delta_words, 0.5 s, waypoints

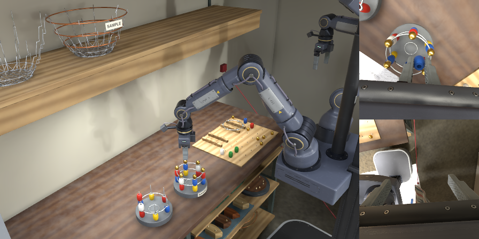R 722 615 1657, 0 100 0, 73 0 69, 110. L -10 832 1177, 0 100 0, 6 0 100, 19. Base. Camera 993, -2 48 87, 100 4 0

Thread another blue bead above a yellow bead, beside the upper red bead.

R right 1 tipaway 0 L left 99 down 12 near 82 tipaway 0 close 10 B500500500
